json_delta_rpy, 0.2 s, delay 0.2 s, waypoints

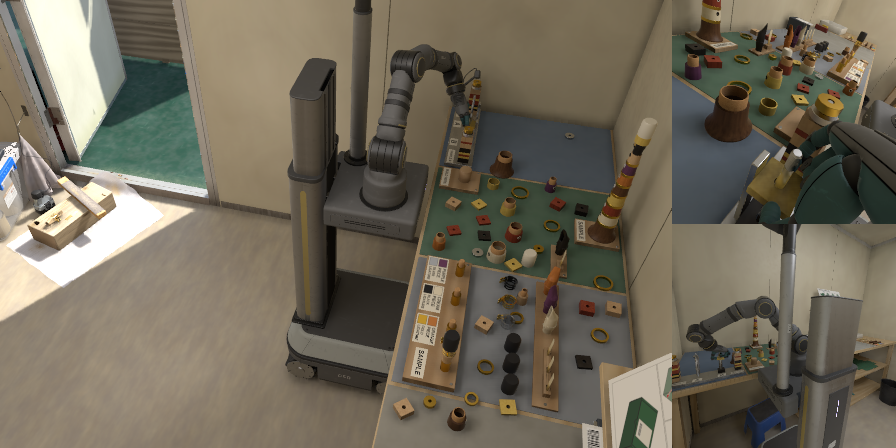R 278 368 89, 41 8 -91, 11 -99 -4, 20, tips 14 17 91, 14 61 91, 5 38 53. Base. Camera 263 -1418 1318, -17 69 -70, 97 25 1

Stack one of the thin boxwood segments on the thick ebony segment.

{"arm": {"position": {"x": 0.2, "y": 0.2, "z": -58.6}, "rotation": {"roll": -0.9, "pitch": 0.0, "yaw": -0.1}, "grip": 0.24, "thumb": {"thumb_x": -0.2, "thumb_y": 0.1, "thumb_z": 0.0}, "index": {"index_x": 0.1, "index_y": -1.4, "index_z": -0.5}, "middle": {"middle_x": 0.0, "middle_y": -0.5, "middle_z": 0.4}}, "base": {"forward": 0.9, "left": 0.2, "turn_left": 0.0}}
